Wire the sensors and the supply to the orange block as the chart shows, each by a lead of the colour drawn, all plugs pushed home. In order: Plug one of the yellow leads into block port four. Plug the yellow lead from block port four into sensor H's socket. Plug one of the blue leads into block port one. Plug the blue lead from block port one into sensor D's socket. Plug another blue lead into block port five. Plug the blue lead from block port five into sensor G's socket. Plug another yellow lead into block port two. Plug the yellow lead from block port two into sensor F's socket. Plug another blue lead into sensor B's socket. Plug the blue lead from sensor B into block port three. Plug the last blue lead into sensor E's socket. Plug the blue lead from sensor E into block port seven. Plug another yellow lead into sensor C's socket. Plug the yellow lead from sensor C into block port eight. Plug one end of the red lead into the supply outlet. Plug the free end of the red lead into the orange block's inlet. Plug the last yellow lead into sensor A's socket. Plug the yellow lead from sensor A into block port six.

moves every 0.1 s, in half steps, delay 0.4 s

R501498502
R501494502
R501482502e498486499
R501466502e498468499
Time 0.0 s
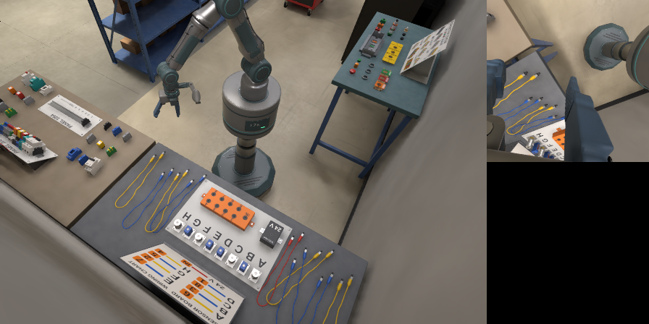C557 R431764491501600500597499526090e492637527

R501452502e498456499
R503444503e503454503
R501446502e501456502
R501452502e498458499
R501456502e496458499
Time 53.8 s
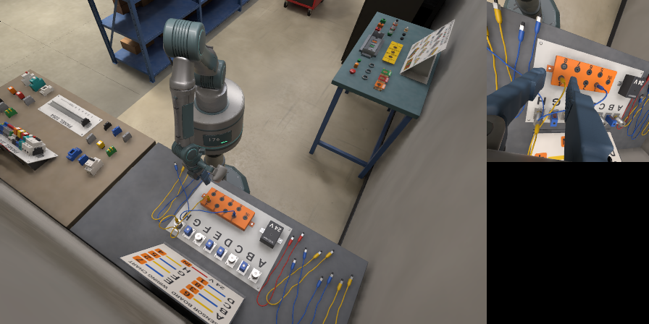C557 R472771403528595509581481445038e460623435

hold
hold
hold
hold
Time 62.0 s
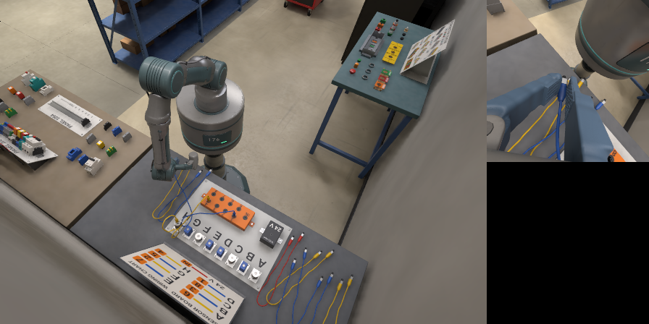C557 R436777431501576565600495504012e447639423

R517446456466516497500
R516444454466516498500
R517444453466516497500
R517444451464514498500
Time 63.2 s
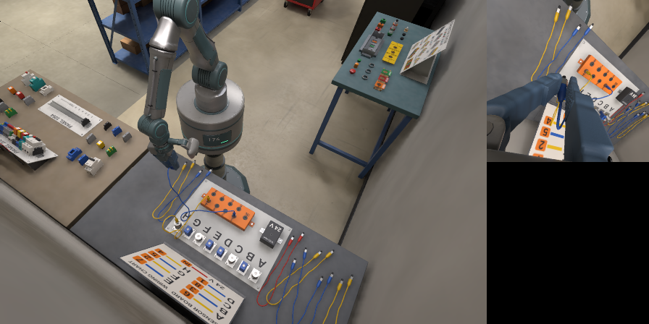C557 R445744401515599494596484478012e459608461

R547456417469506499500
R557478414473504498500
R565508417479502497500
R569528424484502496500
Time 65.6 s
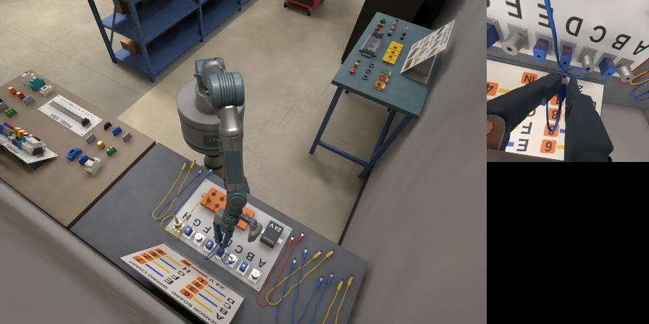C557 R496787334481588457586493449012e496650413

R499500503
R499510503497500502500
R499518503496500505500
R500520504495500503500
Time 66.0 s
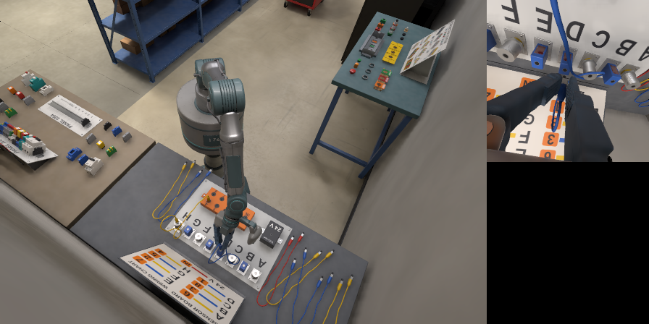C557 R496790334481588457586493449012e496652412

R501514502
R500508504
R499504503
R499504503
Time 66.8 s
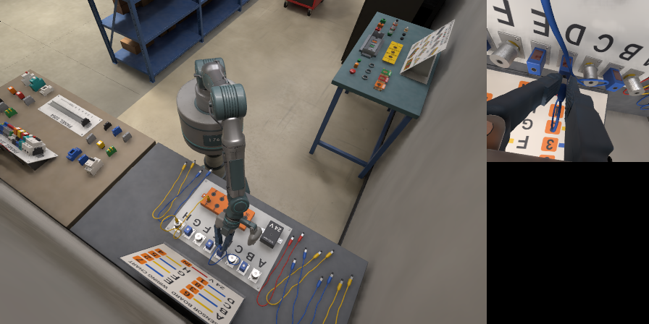C557 R496795334480587455586494449012e497656410

R499506503
R499512503
R499516503
R499516503
R499520503
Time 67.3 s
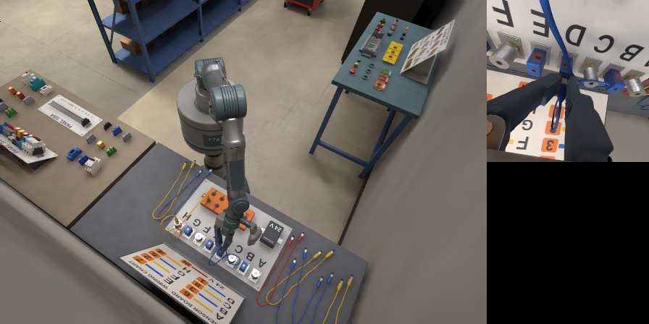C557 R496795334479587455586494449012e497656410

R499522503
hold
hold
R499514503
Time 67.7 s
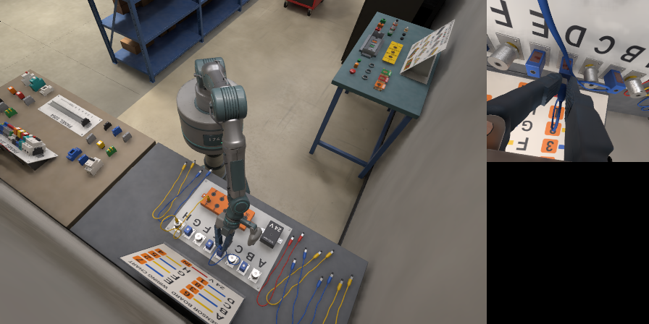C557 R496796334479586454586494449012e498658409

R499508503
R499506503
R499502503
hold
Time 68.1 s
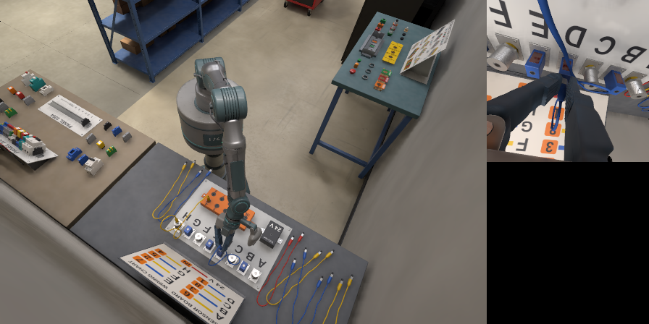C557 R496796334479586454586494449012e498658409

hold
hold
R499504503
R499508503
R499514503
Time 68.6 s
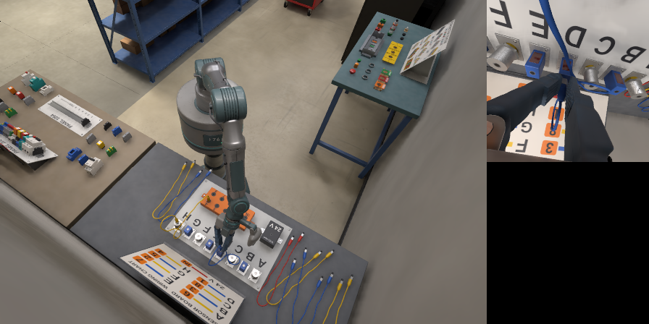C557 R496796334479587455586494449012e498658409

R499518503
R499520503
hold
hold
R499514503
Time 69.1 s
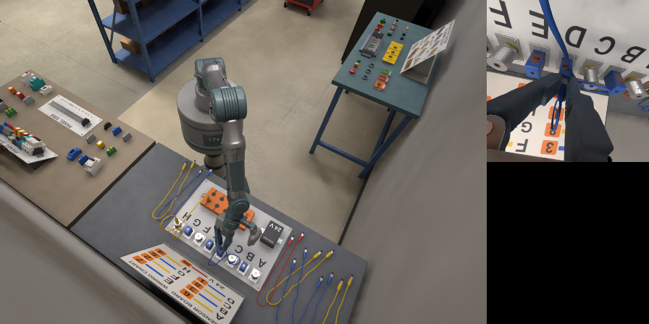C557 R496797334479586454586494449012e498658409

R499508503
R499504503
R499500503
hold
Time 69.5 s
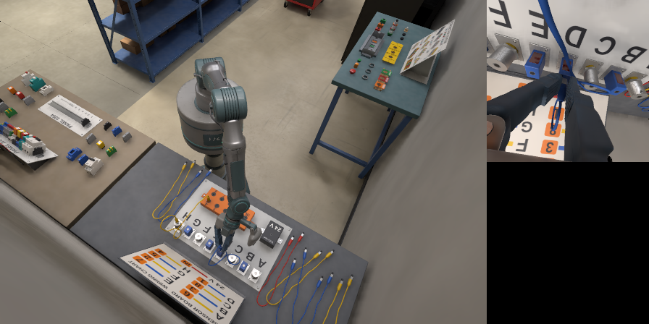C557 R496797334479586454586494449011e498658409

hold
R501500502500500500510
R499498503500500500508
R497496499508500502500
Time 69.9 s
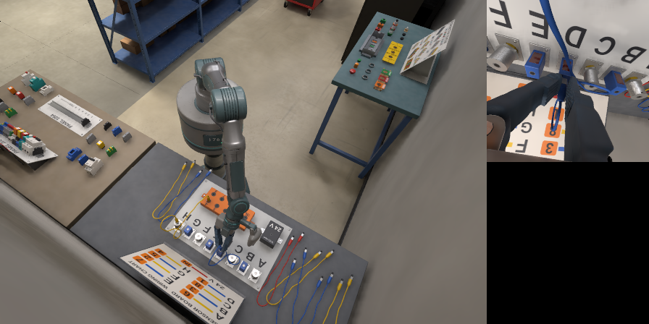C557 R496797334479587455586494449012e497658409

R496494498517500504500
R496494498517500501500
hold
R498498504
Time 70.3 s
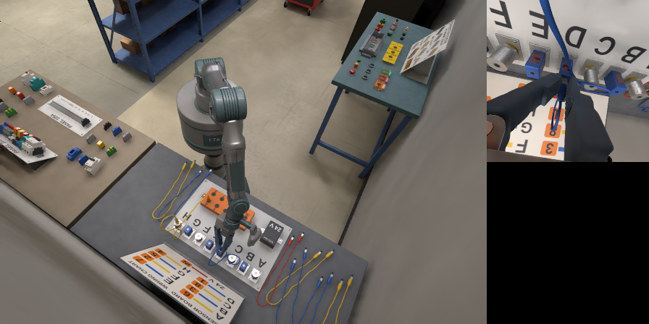C557 R496797334479587456586494449020e497658409

hold
hold
R498498504500500500480
hold
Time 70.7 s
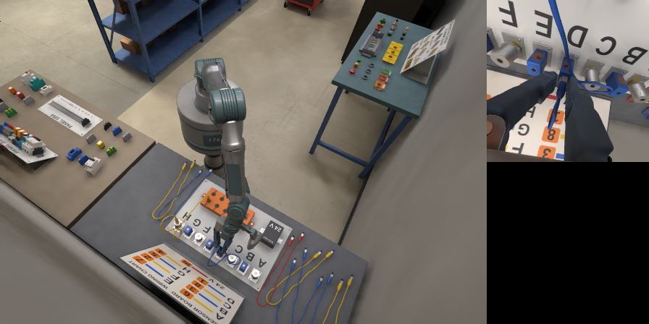C557 R495796333478591464586500448020e497658409

hold
hold
R498498504
hold
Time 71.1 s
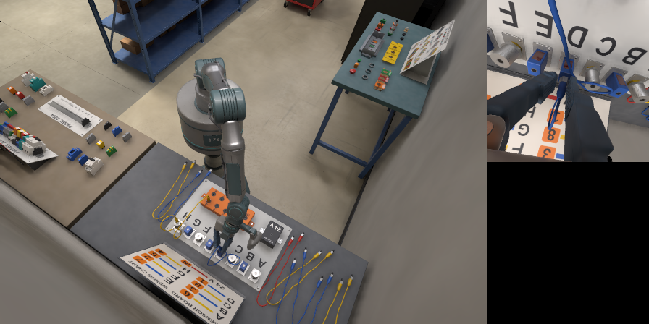C557 R495796333478591464586500449019e497658409

hold
R499498503
hold
R499502503
R499506503
R499510503
R499514503
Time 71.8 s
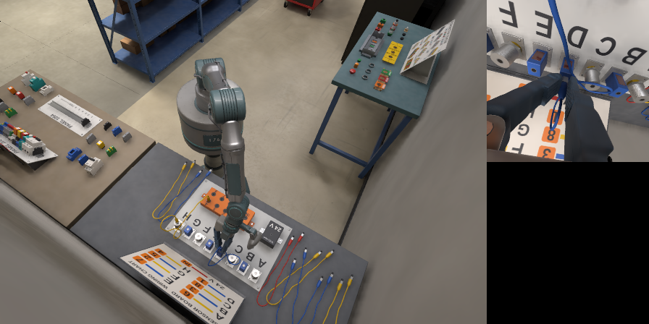C557 R495796333478591464586500448012e497658409

hold
R499510503
R499506503
R499502503
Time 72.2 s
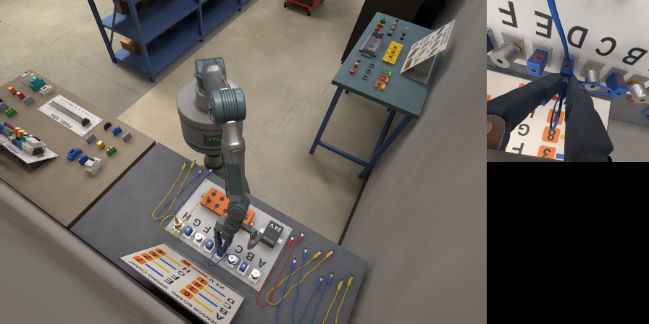C557 R496796333478590463586500448012e497659409

R499500503
R499496503
hold
hold
hold
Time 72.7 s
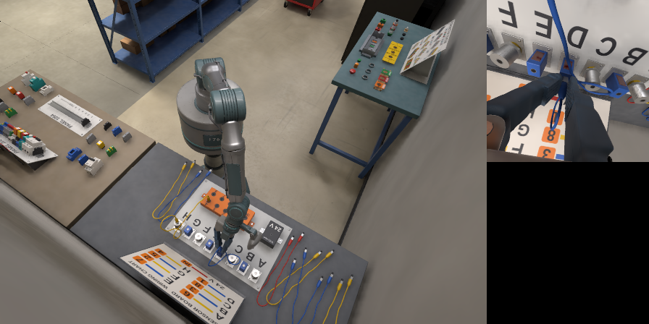C557 R495796333478591464586500448012e497659409

hold
hold
R499494503
hold
hold
R499494503498500501510
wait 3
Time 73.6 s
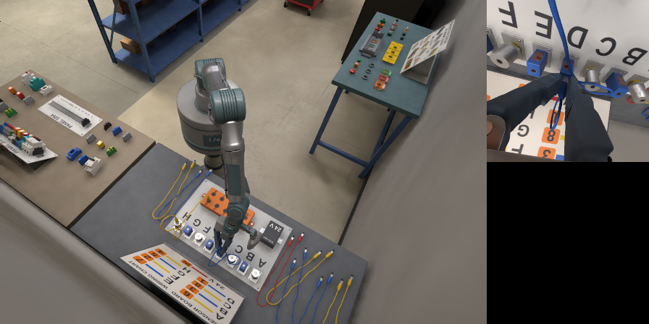C557 R495796333478591464586500448012e497658409

R502498503
R504496502
R508486505500498500500
R509472511
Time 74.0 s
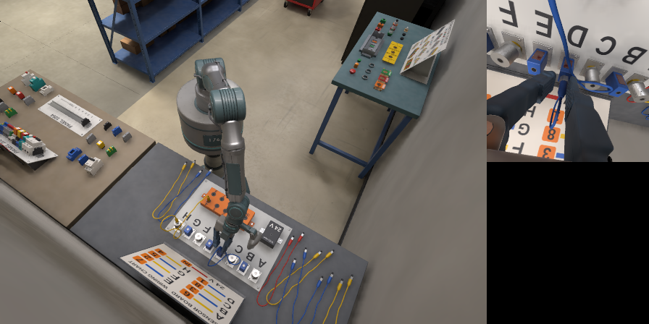C557 R495796333478590463586500448022e497658409

R510454520499496498500
R510438529495492496500
R503430537495490491500
R490430544496486489500
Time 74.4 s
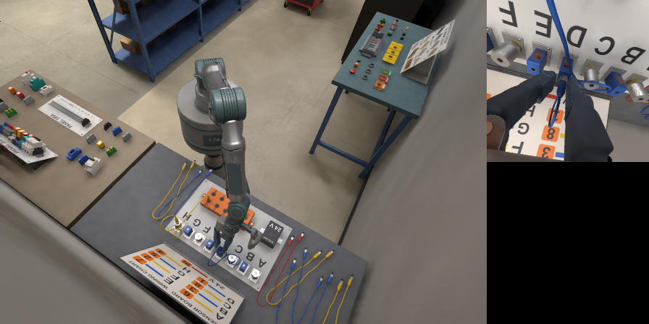C557 R497794333478590463586500449022e497656410

R475440550498486483516
R465452558499486480500
R459464571503488479500
R453474583509488476500
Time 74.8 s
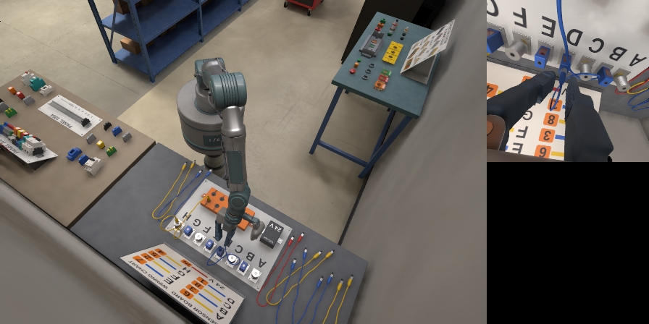C557 R498782339484590460589495454022e494642418

R446484596514490472500
R442496604518492471500
R443502606523494471500
R444504605528496472500
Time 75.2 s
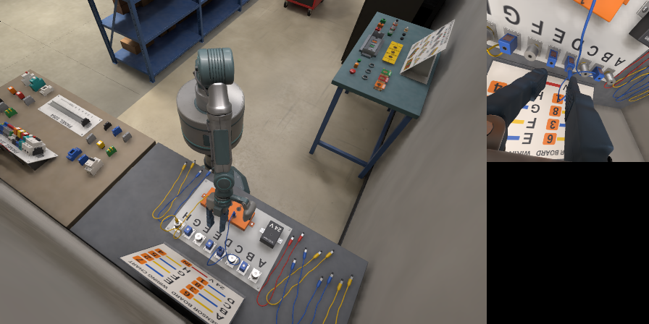C557 R491772351501591459591483463038e482629427

R444504602528496473500
R444504599531496474500
R447502597532496476500
R448502593535496478500
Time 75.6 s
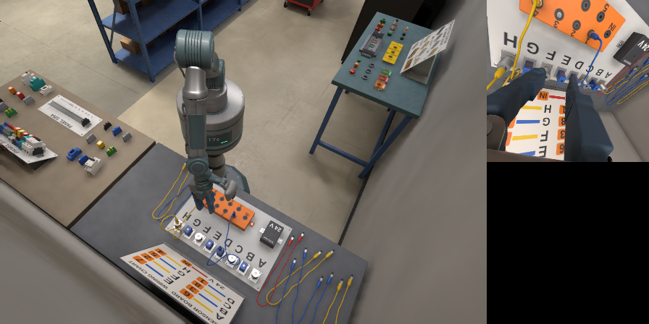C557 R480770370522593471588469465038e467624432

R451502591536494482500
R453506585537492485500
R456510581536490488500
R458516575537488490500
